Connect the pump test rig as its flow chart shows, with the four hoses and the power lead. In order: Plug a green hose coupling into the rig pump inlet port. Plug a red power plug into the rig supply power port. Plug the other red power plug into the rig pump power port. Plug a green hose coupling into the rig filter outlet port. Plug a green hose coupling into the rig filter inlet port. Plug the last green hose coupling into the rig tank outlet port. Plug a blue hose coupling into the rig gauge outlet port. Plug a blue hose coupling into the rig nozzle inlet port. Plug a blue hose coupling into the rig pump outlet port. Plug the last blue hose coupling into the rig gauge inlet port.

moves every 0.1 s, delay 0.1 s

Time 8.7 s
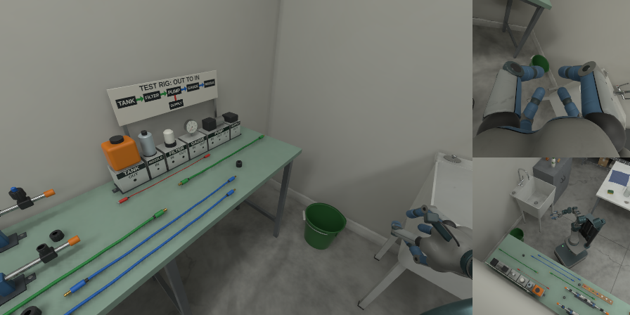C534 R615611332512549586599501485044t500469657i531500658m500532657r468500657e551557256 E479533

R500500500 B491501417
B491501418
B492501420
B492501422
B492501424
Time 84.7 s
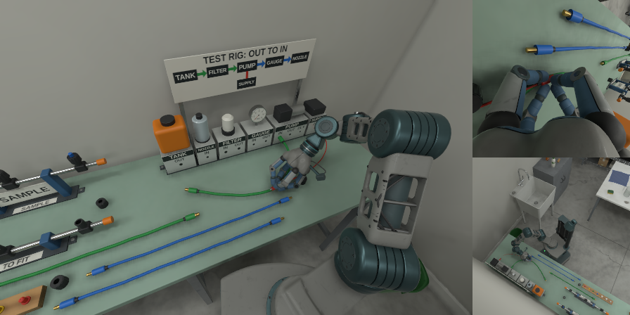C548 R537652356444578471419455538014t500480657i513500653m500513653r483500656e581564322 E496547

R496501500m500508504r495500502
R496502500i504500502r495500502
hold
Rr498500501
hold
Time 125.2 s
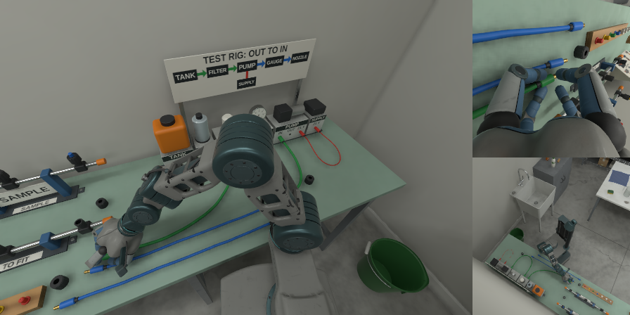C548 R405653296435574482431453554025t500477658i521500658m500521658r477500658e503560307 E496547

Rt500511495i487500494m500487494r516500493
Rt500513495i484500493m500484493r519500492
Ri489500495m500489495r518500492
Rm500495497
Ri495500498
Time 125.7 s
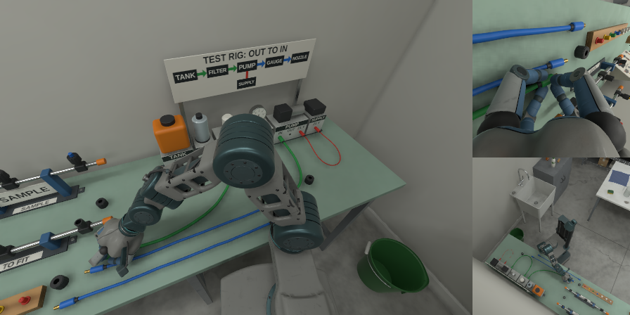C548 R406654296435574482431452554013t500478657i510500653m500510653r478500658e503560307 E496547

hold
hold
R501496501t500515493i491500495m500491495r522500489
R502487502500501499500i490500494m500490495r523500489
R505475507500505497500t500514494i493500496m500493496r520500490
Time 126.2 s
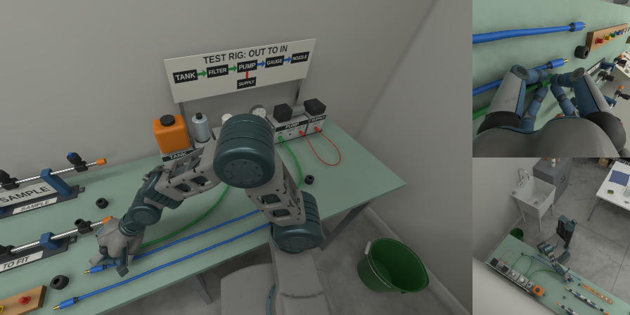C548 R406652296436574482431453554013t500478657i510500653m500510652r478500658e505559307 E496547

R510466512500510495500t500509496i499500499m500499500r514500494
R515461519500518492500t500509497i501500500m500501500r513500495
R520460526499524488500t500510496i498500499m500498499r515500493
R525465532499527487500t500512495i495500497m500495497r518500492
R527473536500528486500t500513494i492500496m500493496r520500490
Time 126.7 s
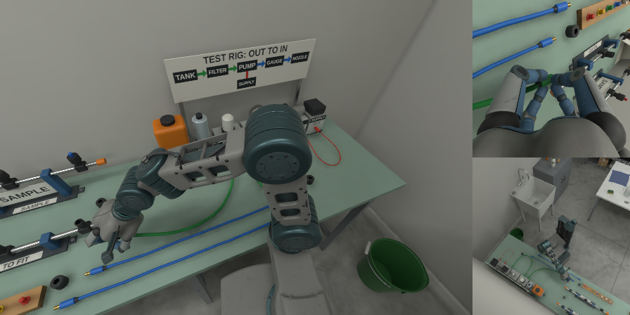C548 R414634307444583499443463573014t500478658i511500653m500511653r477500658e518553304 E496547

R530483540500528486500t500514493i491500495m500491495r522500489
R532491543500528488500t500516492i490500494m500490494r524500487
R535497545502529493500
R535500544504529498500t500515493
R534503542506529503500
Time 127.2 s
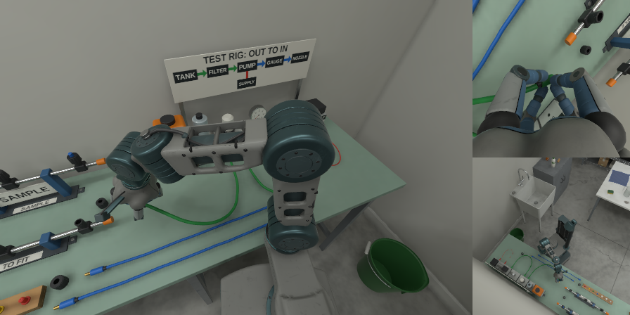C548 R431628329465591523482470593012t500479657i510500653m500510652r478500658e523551304 E496547

R534505542508529506500
R533510541508529507500
R530514540508528507500
R524519537507524506500
R517521533506519504500
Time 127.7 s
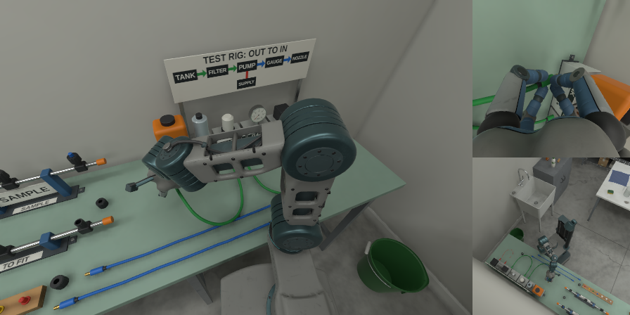C548 R448633351474583549533460585012t500479657i510500653m500510652r478500658e527551304 E496547

R507521529504511502500
R499520524
R496515517
R497509511500500500500
R498504504
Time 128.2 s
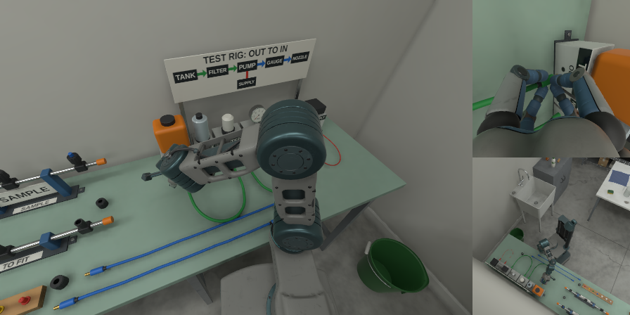C548 R450642365479580556546457578012t500479657i510500653m500510652r478500658e519553307 E496547

Rt500510495i496500498m500496498r518501491
Rt500507498i502500501m500502501r512501495
R500499500r512501495
Rr513501494
Ri499500500m500499500
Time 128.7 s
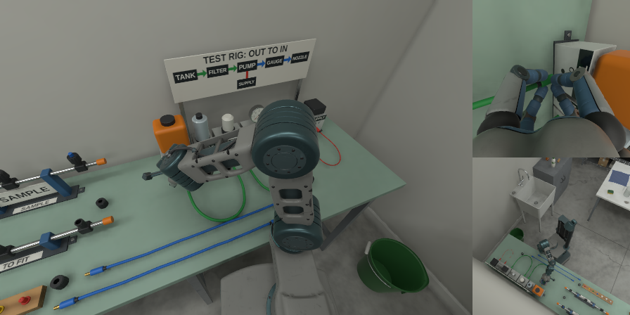C548 R450643365479580556546457578015t500478658i512500654m500512653r477500658e519553307 E496547

R500500500
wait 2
R499502503500500501500
R497504506501500501500
R496505509502501501500
R496506510
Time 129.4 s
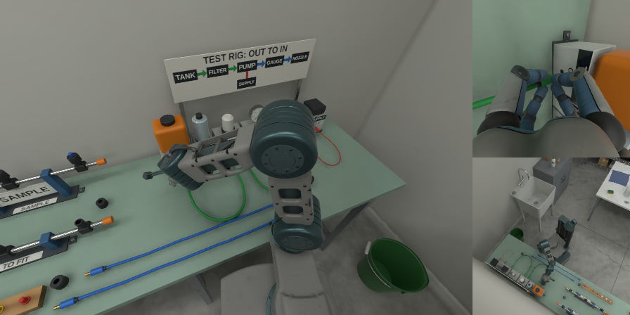C548 R449644367478579557546457578015t500478658i512500654m500512654r477500658e516554308 E496547

R496504509
R498502508
R497500505501500501500
R499500503
R500500502t500508496r513501494
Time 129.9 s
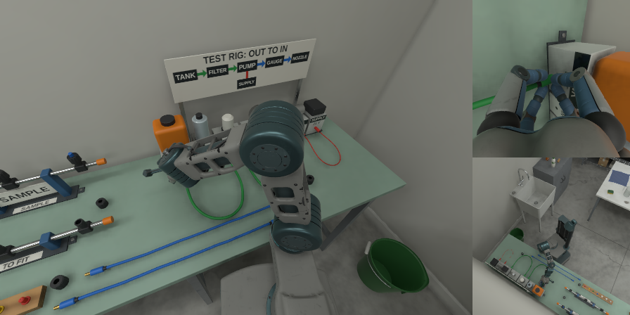C548 R447645371478578559547456576015t500478658i512500654m500512654r477500658e514555309 E496547

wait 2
R500500500r513501494
Rr513501494
Rr513501494
Rt500510496i496500498m500496498r516501493
R500500500502500501500t500516492i487500492m500487492r525501487
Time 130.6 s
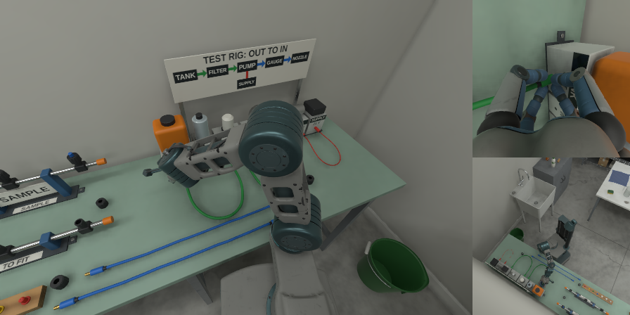C548 R447645371478578559547456576015t500478658i512500654m500512654r477500658e514555309 E496547

R500500499504500501500t500522488i480500486m500480486r533501480
R500500501503500501500m500481487r533501480
R499500503m500483488r533501480
R499499506t500522487i480500486m500480486r535501477
R498499508t500526484i475500481m500475481r541501471
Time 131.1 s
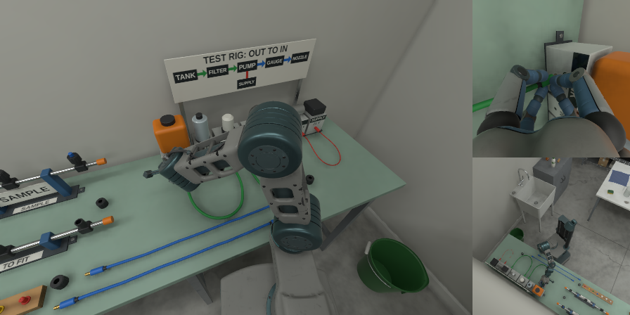C548 R447645372477576561548454575011t500479657i509500652m500509652r478500658e513555309 E496547

R497499510t500530481i470500475m500470476r545501465
R497500510t500533478i467500470m500467470r549501459
R497499511t500535475i463500464m500463465r553501452
R497499514t500538471i460500458m500460458r555501445
R497499514t500538471r555500446
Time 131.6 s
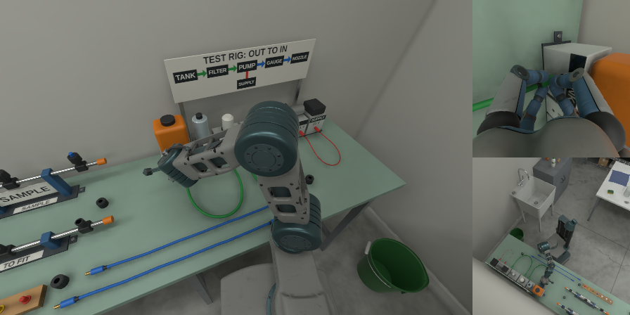C547 R446645374477576561547454575008t500481656i508500652m500508651r478500658e512556311 E496547

R497499512m500461459
hold
hold
R498499508t500536474i462500462m500462462r554500449
R499499505t500531479i467500470m500467470r550500458
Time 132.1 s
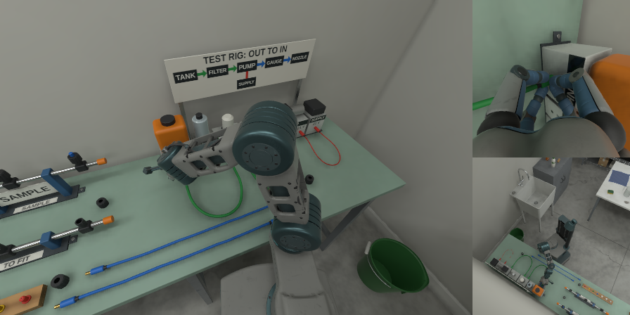C547 R446646375478577560547455576007t500482655i508500652m500508651r478500658e512556311 E496547

R500500502t500527484i472500477m500472478r544500467
R500500501t500522488i478500484m500478484r538500475
R500500501t500517491i485500490m500485490r531500482
R500501501t500512495i493500496m500493496r523500489
R500501500t500507498i501500500m500501500r514500494
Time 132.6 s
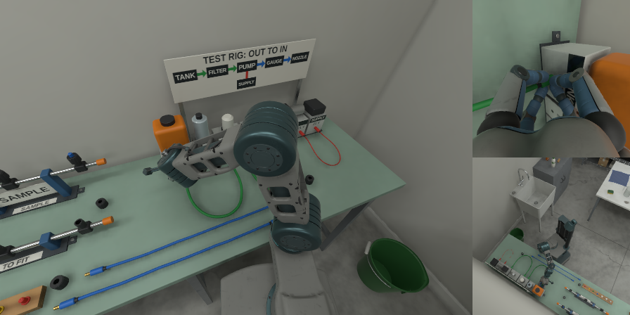C548 R446645374477576561548454575009t500481656i509500652m500509652r477500658e512556310 E496547

R501501499t500504499i501500501m500501501r510500496
R501501498t500502499i499500500m500499500r504500499
R502500495t500500499i499500499r500500499
R503498492t500498499i501500499m500501499r498500499
R505493489t500501499i498500499m500498499r501500499
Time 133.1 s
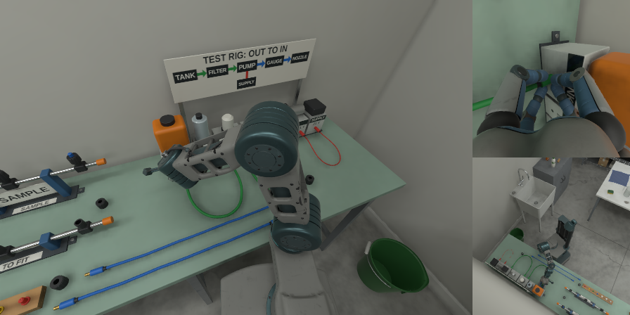C548 R446645373477575562548454575014t500479657i512500654m500511654r475500659e513555309 E496547

R507485486t500499499i500500499m500500499r500500499
R510479483499501500500t500497500i508500501m500508501r498500499
R519476481496506502500t500496502i511500503m500511503
R529478481492511504500t500496501i512500503m500512503
R542481482489517505500t500498501i508500503m500508503
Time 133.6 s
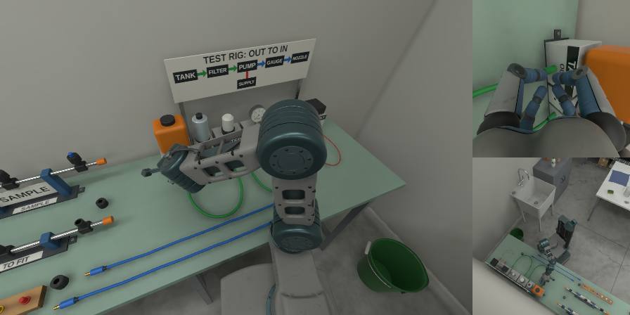C548 R455635363479578559555460573027t500475657i521500655m500521655r473500657e526551305 E496547

R551486481486522506500t500498500i506500502m500506502
R554491481484524507500
R554495482483524508500t500498500i503500500m500503500r499500500
R555498482484525507500i502500500m500502500
R556499481486525505500i502500500m500502500r499500500
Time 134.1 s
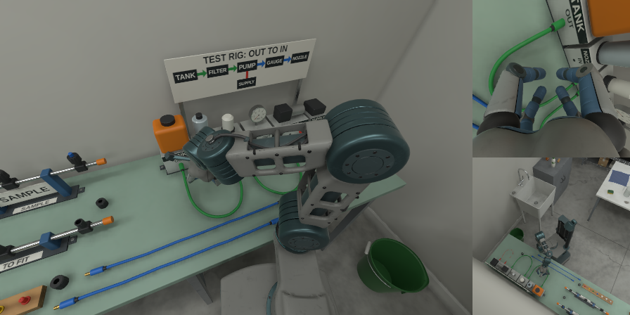C548 R480630354488589545583484554036t500472657i527500657m500527657r472500657e552551301 E496547

R555500481490526500500e533503495
R553500481494528495500t500499500r499500500e520500500
R550502482497529492500i501500500m500501500
R549505482498529491500t500499500m500501500r499500500
R548512483498529490500r499500500
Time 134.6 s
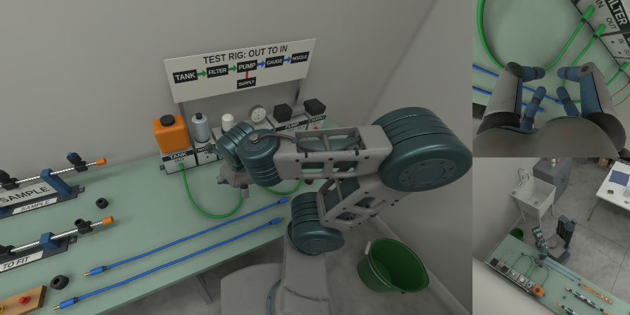C548 R508631344510593535598486510039t500471657i529500657m500529657r471500658e564553301 E496547

R547518484498529490500t500499500i501500500m500501500r499500500e494495496
R542523486499527490500r499500500e490493490
R537525487499524491500e487495489
R526521491499518494500
R515513495499511497500
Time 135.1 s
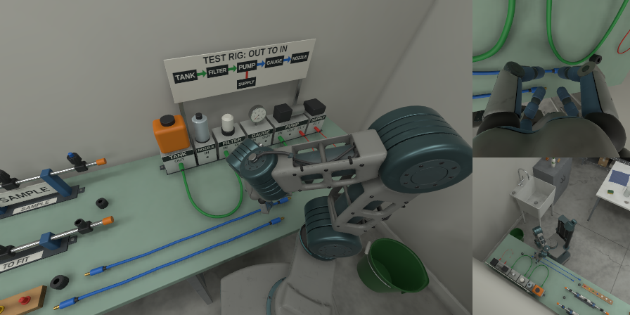C548 R531642336539590521589470465041t500470657i530500657m500530657r470500658e560551298 E496547

R506505498499505499500
R502501499
hold
hold
R500500500
hold
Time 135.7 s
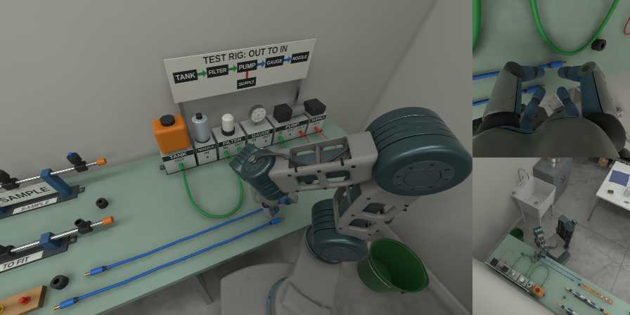C548 R534644335541589518586469459041t500470657i530500657m500530657r470500658e560551298 E496547

hold
R502502503501500496500
R505504506503501492500
R507507510505501488500
R510508511506501486500
R510510510505501487500e464507504
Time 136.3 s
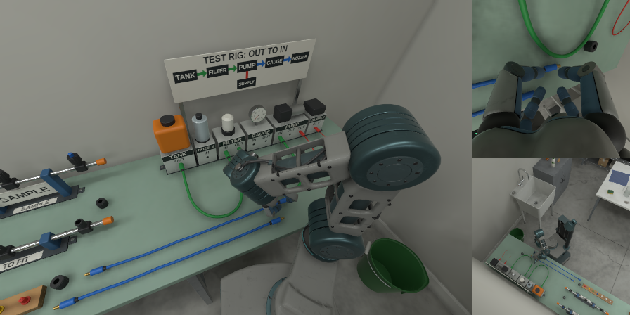C548 R537646338555580522579458456041t500470657i530500657m500530657r470500658e548551301 E496547

R509511509504500490500e472509502
R509512506
R506512504501500498500
R505510502
R504508501t500504500i495500500m500495500r505500500
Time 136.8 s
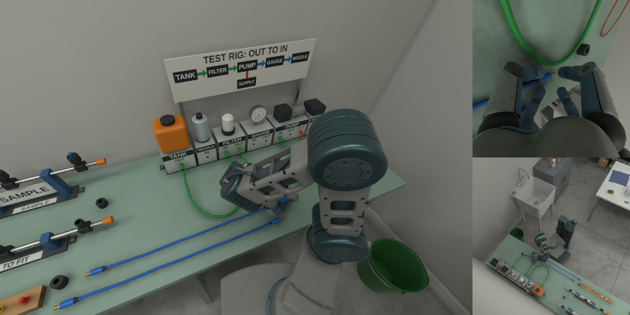C548 R541652342563574524574452454041t500470657i530500657m500530657r470500658e539554302 E496547

R501505500
R498503499t500509500i490500500m500490500r510500500
R497503499t500508500i491500500m500492500r508500500
R497503500t500503499i494500498m500494498r506500498
Rt500504497i491500495m500491495r510500495
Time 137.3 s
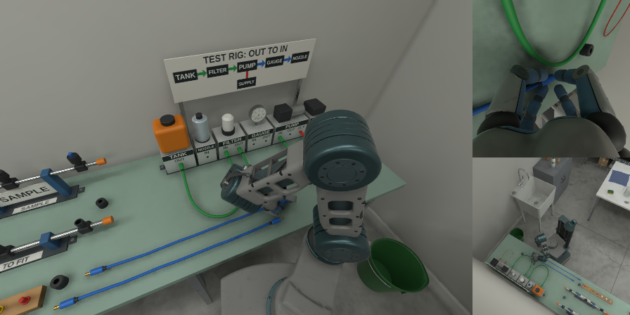C548 R541654341563574524574452453022t500479657i519500657m500520657r479500658e538555303 E496547

Rt500507495i489500493m500489493r513500492
Rt500507497m500491495r512500494
Rt500505498i498500499m500498499r509500496
Rt500501500i505500502m500505502r504500498
Ri506500503m500505503
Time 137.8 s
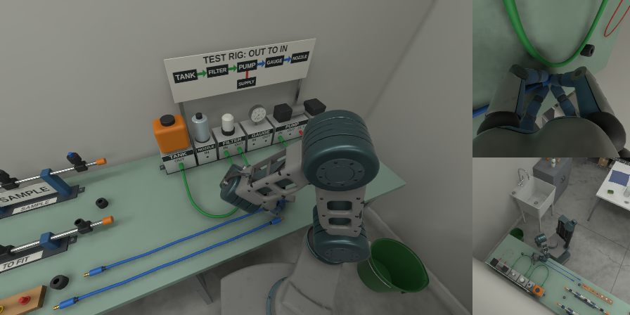C548 R541654341563574524575452454015t500479656i513500652m500513653r480500656e537555303 E496547

Rt500502499i503500501m500502501r506500497
Rt500503499i499500500m500499500r508500497
Rt500504498i496500498m500497498r509500496
Rt500505498i495500498m500495498r511500495
R500499500t500508496i493500496m500493496r514500493
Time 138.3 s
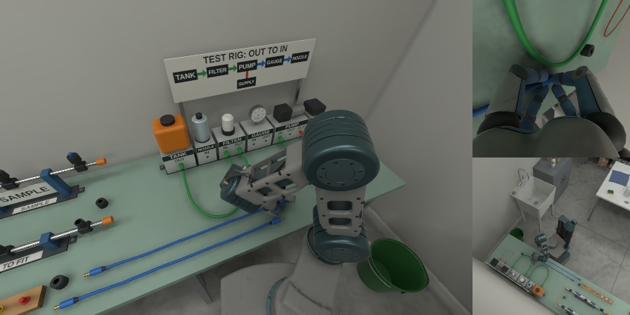C548 R541654341563574525575452454015t500479656i513500653m500513653r480500656e538555302 E496547

R500494500t500506498i497500499m500497499r511500495
R500488502500499500500t500502499i503500501m500503501r506500497
R500482508500494500500i504500502m500504502
R501479514500488500500
R500481520500480500500t500504498i501500500m500501500r507500496
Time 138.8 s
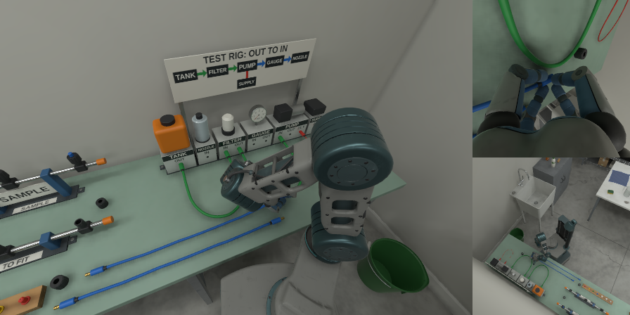C548 R541647345560574530579452461017t500478656i514500653m500514653r480500656e543553301 E496547

R500485525499474500500t500506498i497500499m500497499r510500496e526496490
R500488528499471500500t500507497i495500497m500495497r512500494e530497487
R501489529500470500500t500508497i494500497m500494497r514500494e533497486
R500490530500470501500t500509496i493500496m500493496r515500492e536497485
R501490529499470501500t500510495i493500496m500493496r517500491e537498482
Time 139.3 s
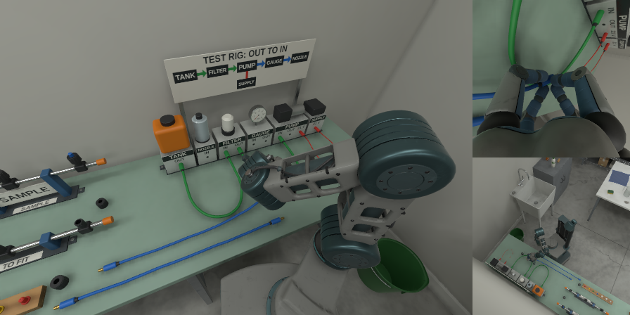C548 R540640360537575554588453505013t500479656i511500651m500511652r481500656e559551295 E496547

R502491527499469501500e535498478
R502492527499469501500e532499476
R502493530499470501500e524500477
R502494534500470501500
R503495536500470502500
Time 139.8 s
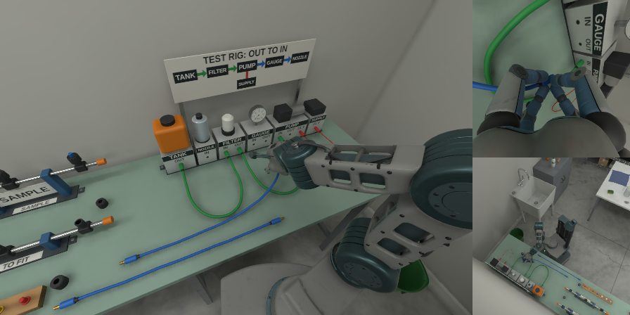C548 R540637376504577564572453552012t500480655i510500651m500510651r481500656e572551285 E496547

R504497536499470502500
R504501534500474502500
R502506531500480502500
R497513528500489501500
R495517524
